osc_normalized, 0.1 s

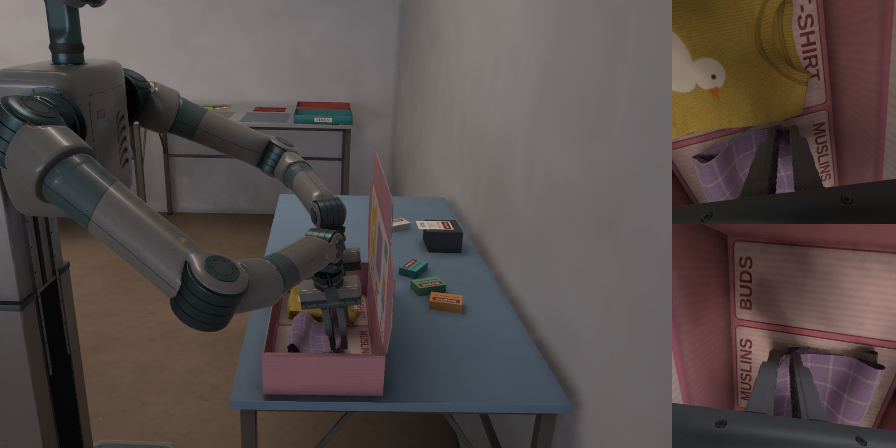R 623 -60 37, 15 17 -97, -99 1 -15, 15. L 624 61 36, 14 -17 -97, 99 -2 15, 15. Base. Camera 628 -1233 752, -2 94 -34, 100 3 3

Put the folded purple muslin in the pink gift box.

[0.027, 0.001, 0.004, 0.001, -0.058, 0.011, 0.76, 0.023, 0.002, 0.003, 0.003, -0.057, 0.009, 0.76, 0.000, 0.000, 0.000]
